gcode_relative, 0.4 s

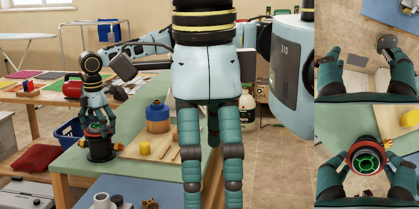R 616 -268 102, 0 1 -100, -77 64 1, 83, tips 19 -50 131, 19 49 132, -19 50 132, -19 -50 131. L 346 454 359, 0 0 -100, 0 -100 0, 112, tips 19 66 131, 19 -66 131, -19 -66 131, -19 66 131. Base. Camera 383 790 548, 3 -94 -33, -100 -2 -5

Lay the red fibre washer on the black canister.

T1 G91 G1 X-1.3 Y-0.9 Z-4.0 A0.0 B0.0 C0.0 S68.5
T2 G91 G1 X-0.3 Y-0.3 Z0.2
